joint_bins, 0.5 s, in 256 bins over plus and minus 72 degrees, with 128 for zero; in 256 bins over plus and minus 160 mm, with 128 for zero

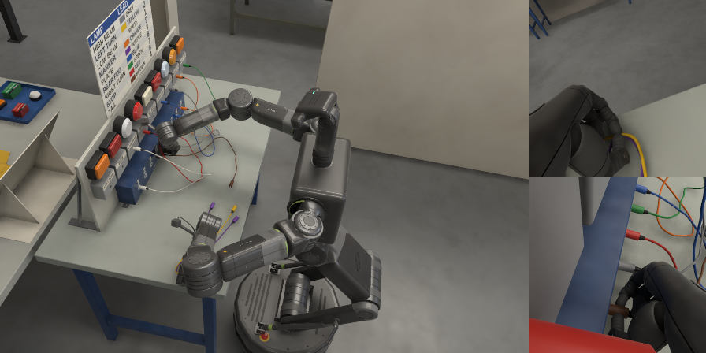R joints 96 16 -108 57 -105 84 -29, 658 -190 40, 37 19 -91, -14 -96 -26, 1, tips 16 35 107, 18 57 108, 7 46 63, -10 44 56, -22 42 51. L joints 104 46 -128 126 -122 98 5, 400 304 1, 34 3 -94, 8 -100 0, 0, tips 18 -38 107, 19 -51 109, 6 -45 63, -10 -44 55, -22 -42 51. Torso joints 277. Base. Camera 67 969 1299, 8 -68 -73, -98 -20 8

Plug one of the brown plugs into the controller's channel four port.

128 129 128 131 128 128 129 5 122 108 142 123 146 142 128 128 128 128 128 128 128 128 128 128 128 128 128 128 128 128 9 127 142 132 125 110 133 128 128 133 128 130 132 129 130 132 128 128 128 128
